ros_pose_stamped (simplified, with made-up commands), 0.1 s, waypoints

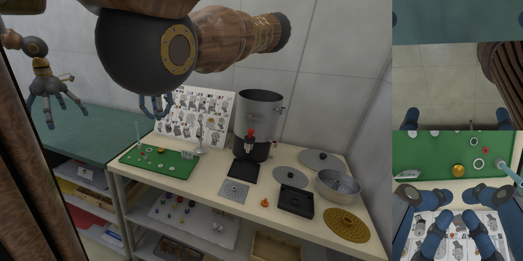R 515 54 208, 2 -1 -100, 71 70 1, 25, tips 0 -23 179, 23 -1 179, 0 23 179, -22 0 179. L 355 475 188, 1 0 -100, 68 -74 0, 195, tips 0 110 179, 110 0 179, 0 -110 179, -110 0 179. Base. Camera -147 -403 548, 82 34 -46, 39 -92 2
right_pose: {position: {x: 0.5155, y: 0.0542, z: 0.2081}, orientation: {x: 0.387, y: 0.922, z: 0.000, w: 0.008}}
right_gripper: {position: 0.0255}
right_thumb: {thumb_x: 0.0000, thumb_y: -0.0225, thumb_z: 0.1790}
right_index: {index_x: 0.0226, index_y: -0.0005, index_z: 0.1791}
right_middle: {middle_x: -0.0003, middle_y: 0.0225, middle_z: 0.1792}
right_ring: {ring_x: -0.0223, ring_y: 0.0002, ring_z: 0.1788}
left_pose: {position: {x: 0.3545, y: 0.4753, z: 0.1880}, orientation: {x: -0.932, y: -0.363, z: -0.004, w: 0.001}}
left_gripper: {position: 0.1954}
left_thumb: {thumb_x: 0.0000, thumb_y: 0.1098, thumb_z: 0.1788}
left_index: {index_x: 0.1098, index_y: 0.0000, index_z: 0.1788}
left_middle: {middle_x: 0.0000, middle_y: -0.1098, middle_z: 0.1788}
left_ring: {ring_x: -0.1098, ring_y: 0.0000, ring_z: 0.1788}
base: {forward: 0.0000, left: 0.0000, turn_left: 0.000}

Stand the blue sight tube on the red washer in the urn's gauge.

right_pose: {position: {x: 0.5061, y: 0.1463, z: 0.2017}, orientation: {x: 0.386, y: 0.923, z: 0.001, w: -0.001}}
right_gripper: {position: 0.0254}
right_thumb: {thumb_x: 0.0000, thumb_y: -0.0217, thumb_z: 0.1780}
right_index: {index_x: 0.0226, index_y: -0.0009, index_z: 0.1787}
right_middle: {middle_x: -0.0001, middle_y: 0.0228, middle_z: 0.1791}
right_ring: {ring_x: -0.0231, ring_y: -0.0006, ring_z: 0.1788}
left_pose: {position: {x: 0.3545, y: 0.4751, z: 0.1882}, orientation: {x: -0.932, y: -0.363, z: -0.004, w: 0.000}}
base: {forward: 0.0001, left: -0.0003, turn_left: -0.001}
